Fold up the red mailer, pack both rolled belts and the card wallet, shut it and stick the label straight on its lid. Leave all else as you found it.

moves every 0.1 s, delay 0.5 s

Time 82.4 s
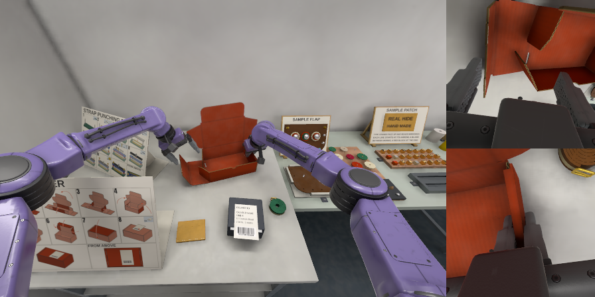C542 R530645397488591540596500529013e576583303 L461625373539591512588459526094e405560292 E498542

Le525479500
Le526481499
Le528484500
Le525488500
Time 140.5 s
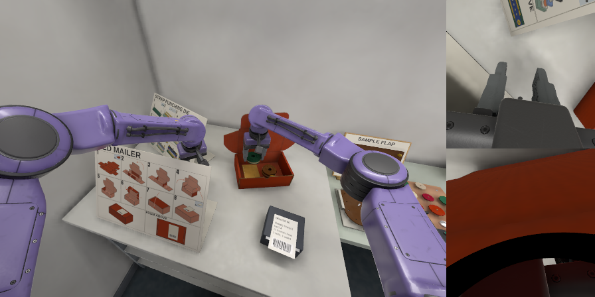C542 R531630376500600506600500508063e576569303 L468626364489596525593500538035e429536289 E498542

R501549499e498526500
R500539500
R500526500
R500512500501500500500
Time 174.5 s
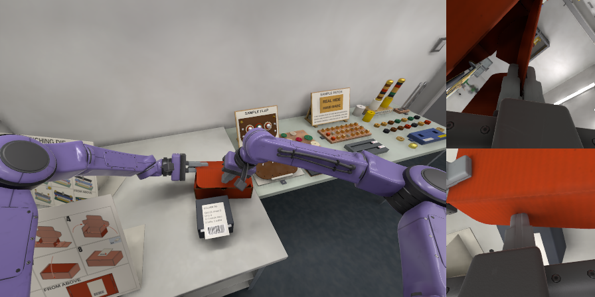C542 R499622341458589517590543503000e597573294 L483622357596521519505421561008e411550292 E498542

R501508496 L503511486515506500500
R501507494 L503512487515505500500
R501505493 L502513489515504500500
R501501490501500500500 L501510491511503500500
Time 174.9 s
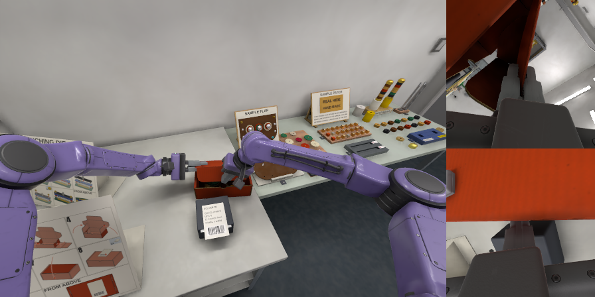C542 R499628345458589515591542503000e595576295 L482623358595521524503420560008e410550291 E498542

R501495486e507499496
R500485487e506496496 L501502495502502500500e502503502
R500473492e503491498 Le503501502
R499468501
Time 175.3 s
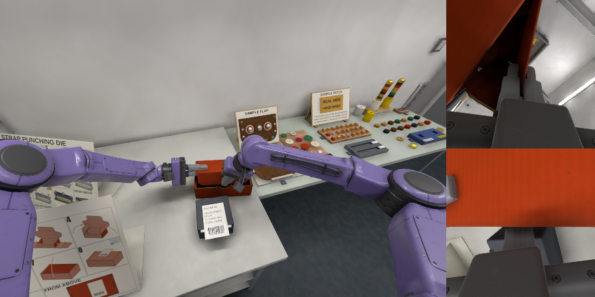C542 R499631342458589515591542502000e596576295 L483627355595517525505409541008e407554291 E498542

R499471510
R499482521
R499495535e486501508
R500504537e484506509
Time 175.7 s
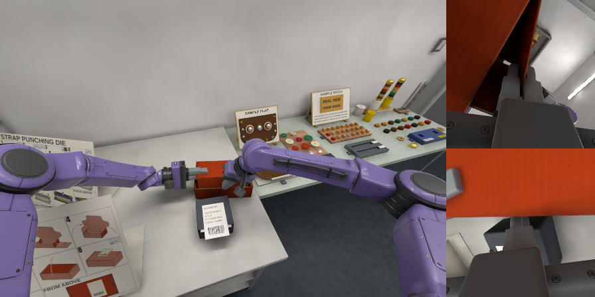C542 R499628338458589516591542503000e598574294 L483628354596515524505407537008e407555292 E498542

R499508526e488509507
R500506512e494505503
R500504503
hold
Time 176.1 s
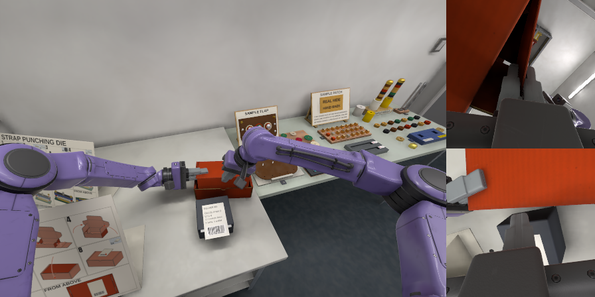C542 R499619345458589516591542503000e595571295 L483628354596515524505407536008e408555292 E498542

hold
hold
hold
hold
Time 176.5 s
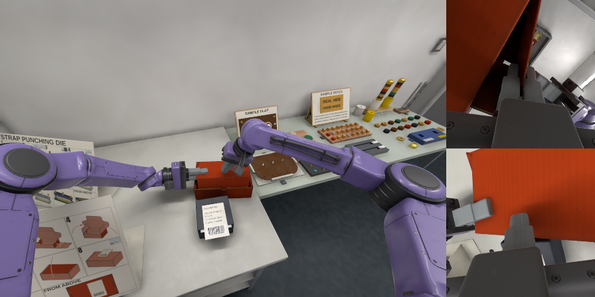C542 R499621351458589516591542503000e592574297 L483628354596515524505407536008e408555291 E498542

R500499499
R500499498
hold
R500500499
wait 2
R500503500500499500500 L500501499500501500522
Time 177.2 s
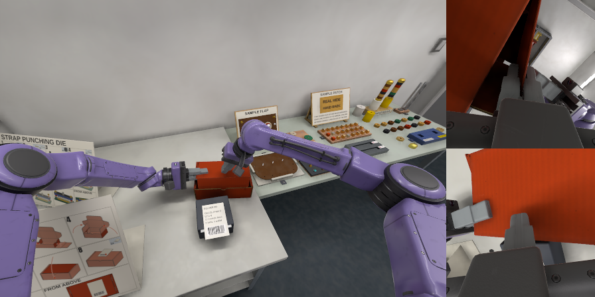C542 R499621351458589516591542503000e592574297 L483628354596515525505407536008e408555292 E498542

R500505501500497500500 L499501499
R500505501 L490500499
L480499499
R499501499 L468499498
R499501499 L462499498
L465497498502502504500e490491492
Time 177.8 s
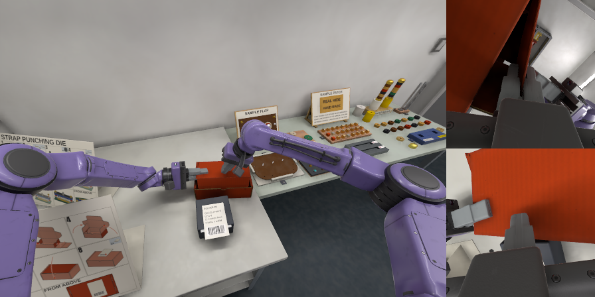C542 R499622351458589516591542503000e592574297 L483628353596515524506407536028e408555292 E498542

R499502499 L473496498503504509500
R500508496 L483495498505507515500
R500517493 L489497498506509518500
R500524492 L492497498506511520500
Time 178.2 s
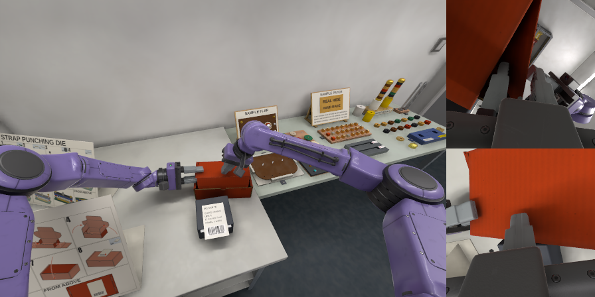C542 R499623351458589515591542505000e592574297 L475628353596515524506407536030e403555289 E498542

R500527493e503513498 L492497498506511520500
R500526494e502515498 L492496499506510521500
R500522496 L492495499507510521500
R500514498 L493494499507510521500
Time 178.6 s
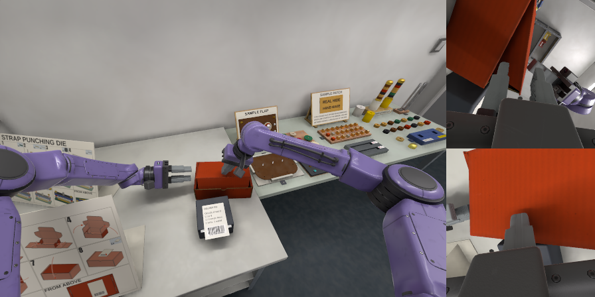C542 R499624351458589515591542505000e593575297 L466627352595526519519407532030e404548288 E498542

R500509499 L493495499506510520500
L493496499505509518500e528482495
L494496499504508515500e524486496
L496498500503505509500e516492497
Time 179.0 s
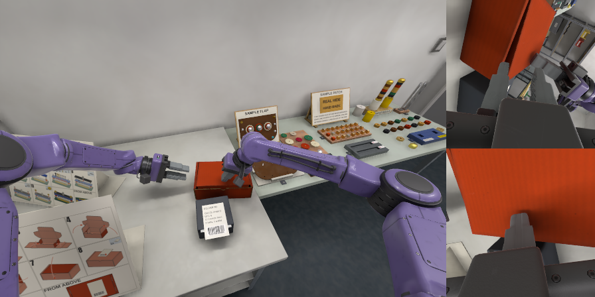C542 R499634348458589515591542505000e593580296 L463626352586551509548415519030e412539287 E498542

L498499500
L499500500
hold
hold
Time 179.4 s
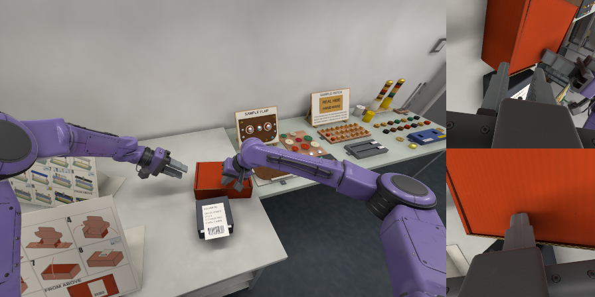C542 R498636349458589515591542505000e593581296 L460625351574567505566426508030e421532285 E498542

hold
hold
hold
L501499499
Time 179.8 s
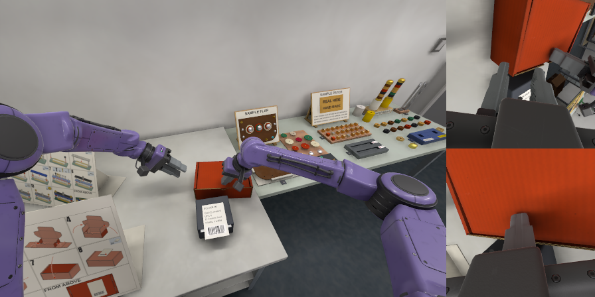C542 R499635349458589515591542505000e593580296 L459624351571571504571429504030e423531285 E498542

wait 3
R502486499
R504471498
R511459495
R516461492e516483491
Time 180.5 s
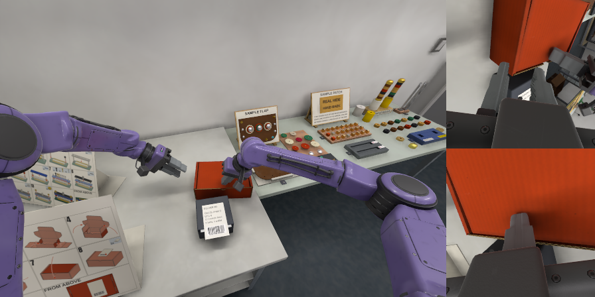C542 R498635349458589515591542505000e593580296 L460623351571571504571429504030e423531285 E498542

R515473493e514491492
L500500500
hold
hold
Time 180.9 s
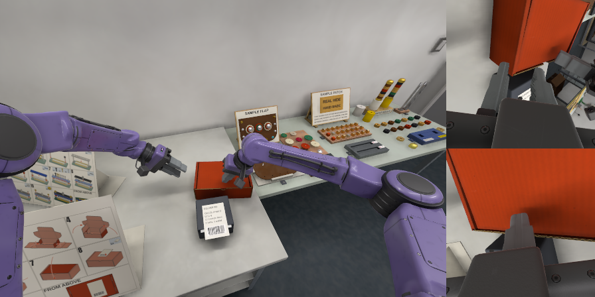C542 R500628348458589515591542505000e595576295 L460624351571571504570429504030e423531284 E498542

hold
B500500499
B497500492
B491500477
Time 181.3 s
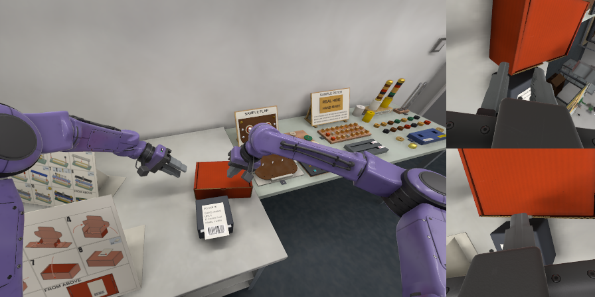C542 R504621346458589515591542505000e598574294 L460624351571571504571429504030e423531285 E498542

B485501459
R503498498 L503498498 B480501444
L504498498 B476501434
R503499499 B473502428
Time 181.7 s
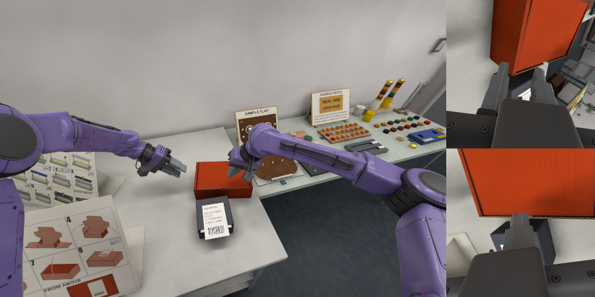C542 R504621346458589515591542505000e598574294 L460624351571571504570429504030e423531284 E498542

B472502425
R500500499 B473502428
B476501436
B480501445
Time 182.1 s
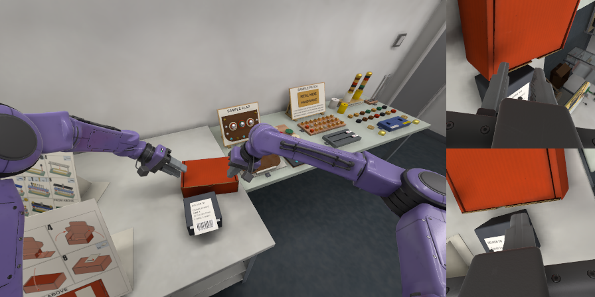C542 R504621346458589515591542505000e598574293 L460624351571571504570429504030e423531284 E498542

B485501459
R498501501 B490500475
L498501501
R497501501 L497501500
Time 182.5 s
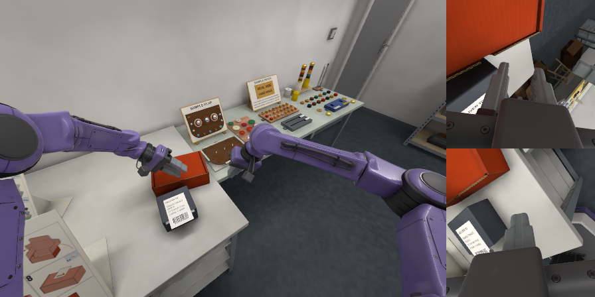C542 R504621346458589515591542505000e598574294 L460624351571571504571429504030e423531285 E498542

hold
R499500501
hold
hold
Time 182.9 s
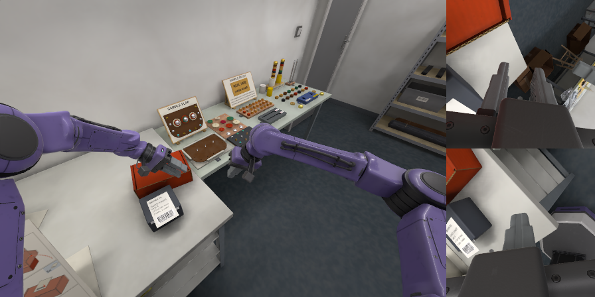C542 R504621346457589515590542505000e598574294 L460624351570571504571429504030e423531285 E498542

hold
hold
hold
Le491501499
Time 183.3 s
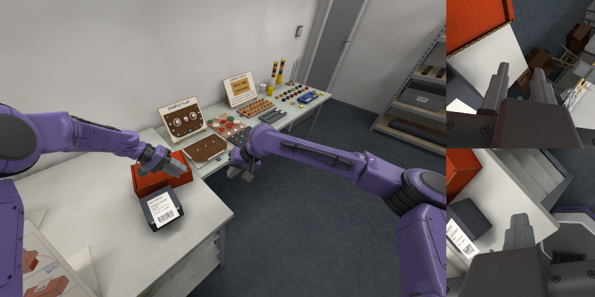C542 R504621346458589515591542505000e598574293 L460624351571571504571429504030e423531285 E498542

Le480504497
Le471506496
Le469509495
Le470510495
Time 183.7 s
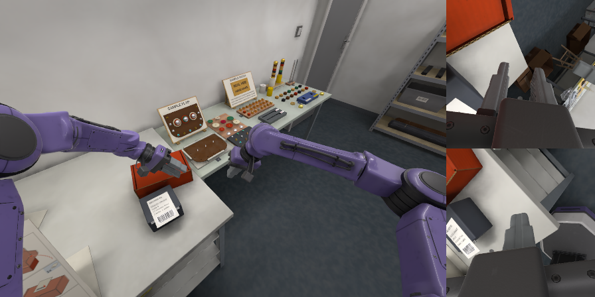C542 R504621346458589515591542505000e598574293 L460624351571571504570429504030e423531284 E498542

hold
Le488505498
hold
hold
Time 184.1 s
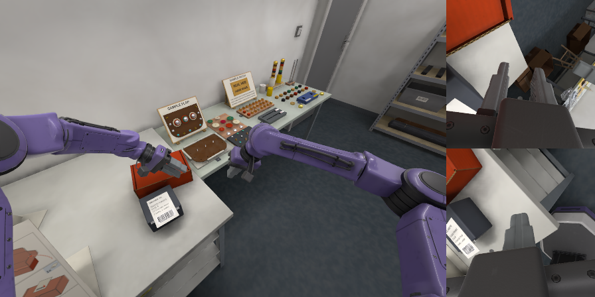C542 R504621346458589515591542505000e598574293 L460624351571571504571429504030e415533283 E498542

hold
R495500494505494497500 L500492500
R491499489510488495500 L497484500
R487498484514484493500 L479479501497497503500
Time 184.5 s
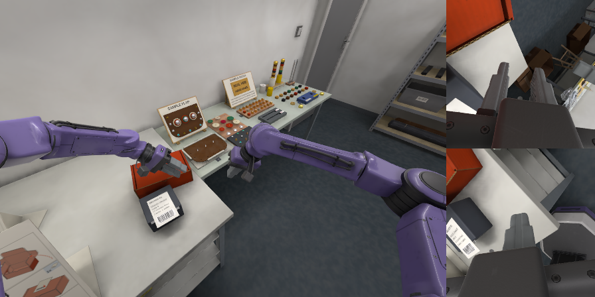C542 R504621346458589515591542505000e598574293 L460624351571571504571429504030e409535282 E498542

R486498483515483493500 L458480501495494506500
R485498483515483493500 L441481502493491508500
R485499483514483492500e493499504 L436482503492490509500
R486499484514483492500e493500504 L434482504491490509500
R486498484514483492500e494501504 L435481504491490509500
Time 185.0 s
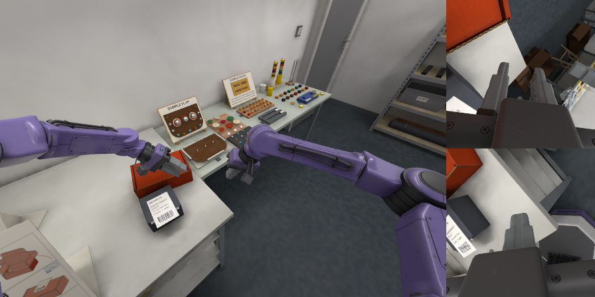C542 R502621344460590518591538516000e598573294 L459621351571571504571429504030e409533280 E498542

R486498484515483493500e492498504 L435480503491490509500
R485498484515483493500 L435481502491490509500
R485499484515483493500 L435482502492491509500
R485498484514483493500 L440483503492491509500
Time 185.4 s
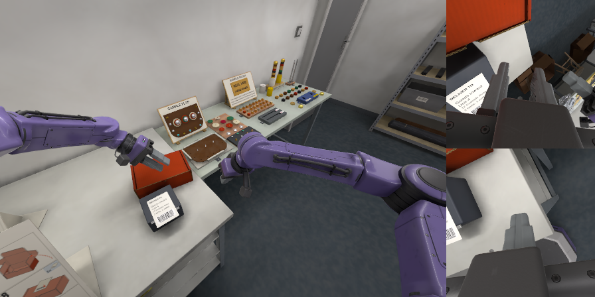C542 R497620338463589526588524541000e596572295 L439614352563577505576437518030e406529276 E498542

R486499484514483493500 L460489502
R486499484514483492500 L481494501
R486499483515483492500e490499505
R486499483515483493500e487502505
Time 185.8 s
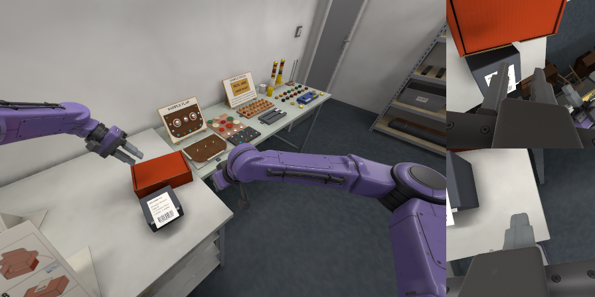C542 R491620331465586536577504564000e593571297 L413606353553585503579450535030e404530275 E498542

R485501483514483493500
R485501484514483493500
R485503484514483493500
R485502484515483493500
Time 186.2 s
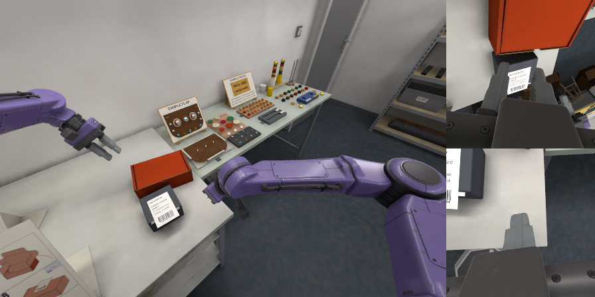C542 R486620326465583543563487577000e589569298 L403603353548588501579456542030e403532276 E498542

R485502483515483492500
R485502483515483492500e485501505
R485503483514483493500
R484504483514483493500
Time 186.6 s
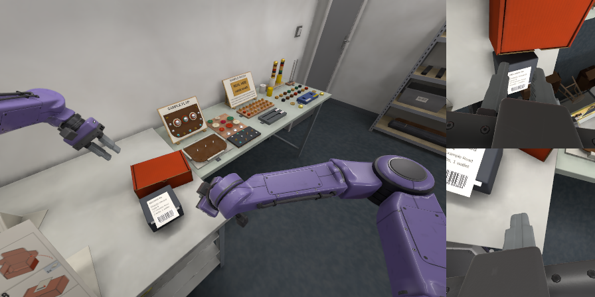C542 R480620320461577550541465584000e585570300 L402603353548588501580456541030e403532276 E498542

R484503483515483493500
R485503483515483493500
R485503483514483493500
R485504482514483493500e484500503
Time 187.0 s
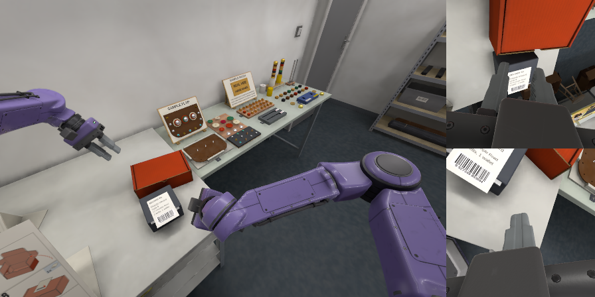C542 R475621314458572555521449583000e579570302 L402603353548588501580456541030e403532276 E498542

R484504482514483493500e483499503
R484503482515483493500e483498503
R484503483515483493500e482497502
R486503484514484493500e483496501
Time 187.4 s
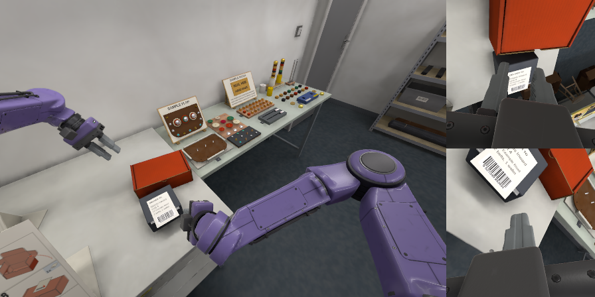C542 R469622308451565558496432573000e573569303 L403603353548588501580456541030e403532276 E498542

R490503488509489495500e489498501
hold
hold
hold
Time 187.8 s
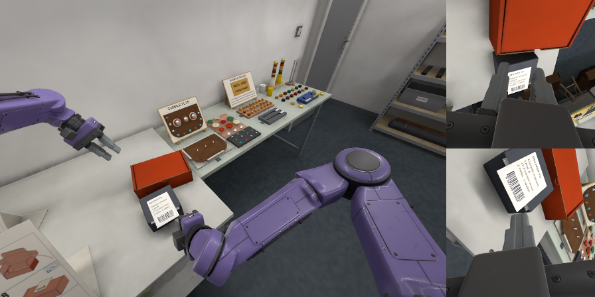C542 R464623302445560559478422559000e567568304 L402603353548588501580456541030e403532276 E498542

R498506504501500501536 L500500500500500500506
R494512509502500502500
R490521514504500502500
R488524517505500503500
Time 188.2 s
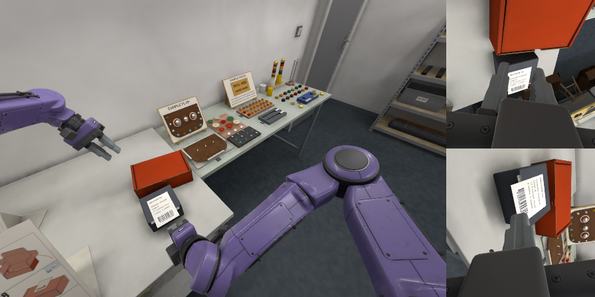C542 R461624298441557558467418547000e564568304 L403603353548588501580456541030e403532276 E498542

R487525519504500503500
R487520519503500503500
R488513519
R488507518
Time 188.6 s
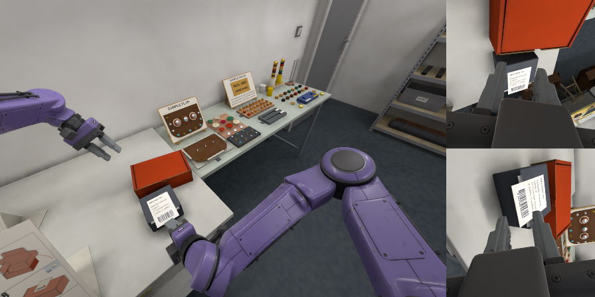C542 R458629302440554559469416544036e562570305 L402603353548588501580456541036e402532276 E498542

R490503515
R492501512
R495500507
hold
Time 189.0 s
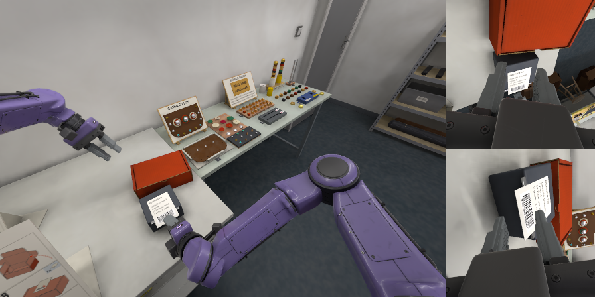C542 R454635308439550561471414541036e559575305 L402603353548588501580456541036e403532276 E498542

hold
hold
R500500500500500500464
hold
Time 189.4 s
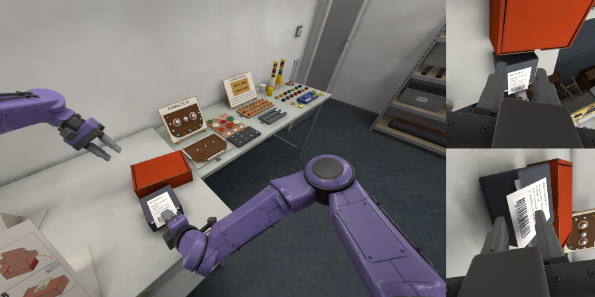C542 R451636313439550561471414541036e557575305 L402603353548588501580456541036e403532276 E498542

hold
hold
hold
L500501501
hold
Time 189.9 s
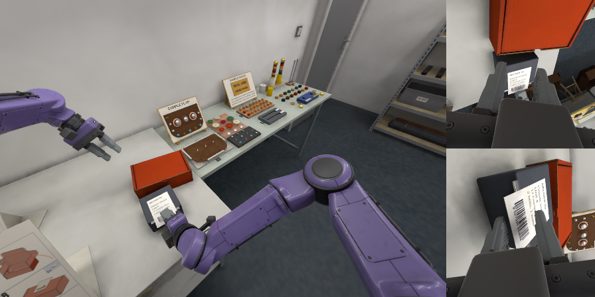C542 R451636313439550561471414541019e557575305 L402603353548588501580456541036e403532276 E498542

hold
R502507498
R502502497
R503495495
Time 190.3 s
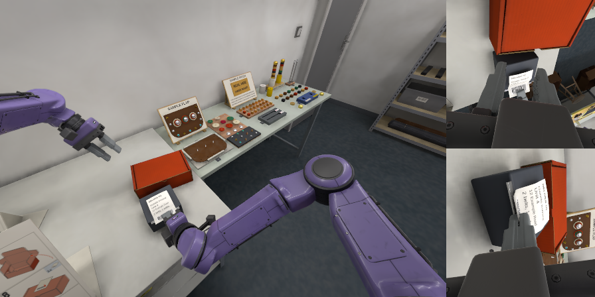C542 R450634313438547563473412539000e557575305 L402603353548588501580456541036e402532276 E498542

R505485493e506489500
R506474492e509484500
R509468489e510483499
R512467483499501499500
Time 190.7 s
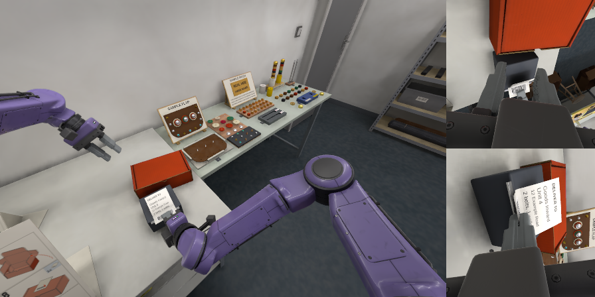C542 R451634313438547563473412539000e557575305 L402603353548588501580456541036e403532276 E498542

R519466473499502499500
R524466467498502499500
R520471475498502499500
R511478493498502499500
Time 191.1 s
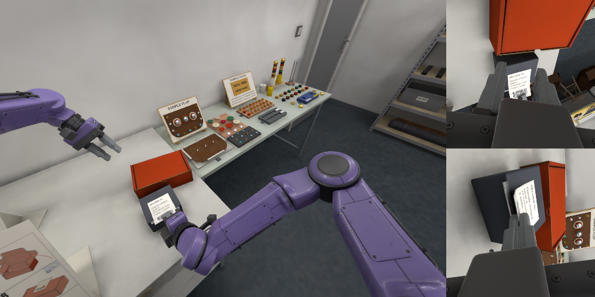C542 R452627310438549561472413541000e560570305 L402603353548588501580456541036e402532276 E498542

R495488521498503498500e503494499
R483494542498503498500e498499500
R475499556498503498500e492502501
R473500560498502499500e489503501
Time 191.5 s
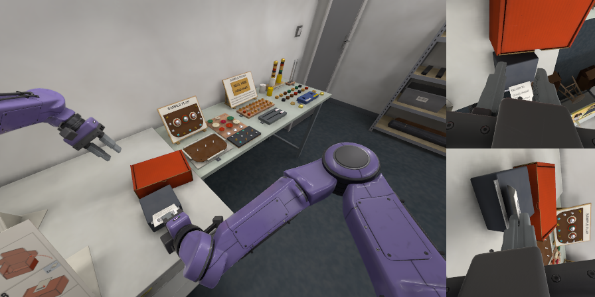C542 R459616301440551561471414543000e564562303 L403603353548588501580456541036e403532276 E498542

R473500561498502499500e485503501
R473500560498502499500e481505501
R473500560498502499500e477506501
R473501561497502499500e473507500
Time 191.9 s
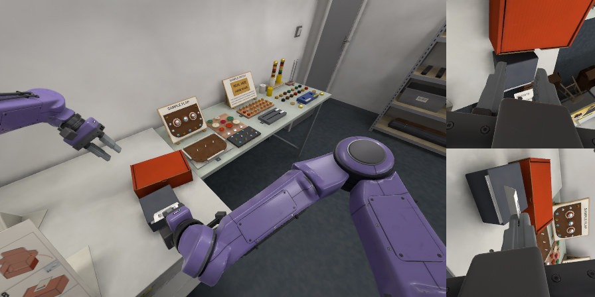C542 R457612309443554562471416546000e564561303 L402603353548588501580456541036e402532276 E498542

R473500561498503499500e468506498 L500500500
R473500561498503499500e464509496
R473500559498502499500e459511494
R475500556498502499500e459514491
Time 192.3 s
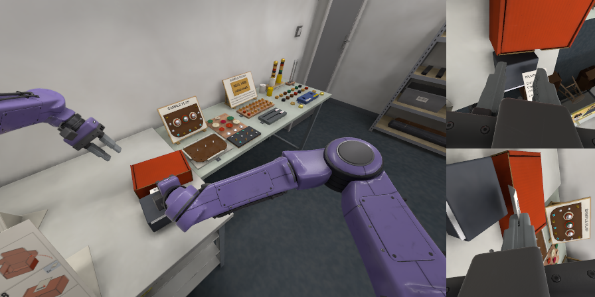C542 R447612331446557562471418549000e557562304 L402603353548588502580456541036e402532276 E498542

R483500538
R492500518
hold
hold
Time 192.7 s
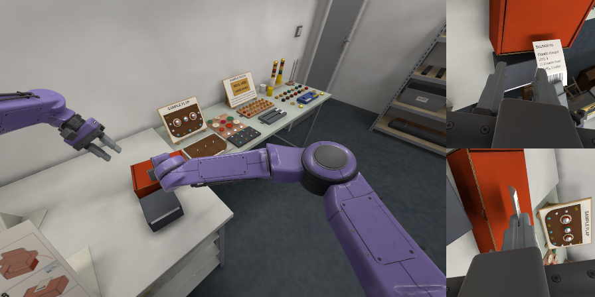C542 R436612355450560562471421554000e545565303 L403603353548588501580456541036e403532276 E498542

hold
R502513499
R503526496
R506535491e506513503
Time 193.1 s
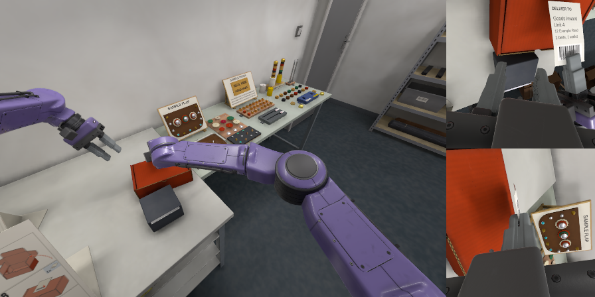C542 R432612365451561562471422555000e537568301 L403603353548588501580456541036e403532276 E498542

R508534487e509515504
R507528489
R505524492
R502520495
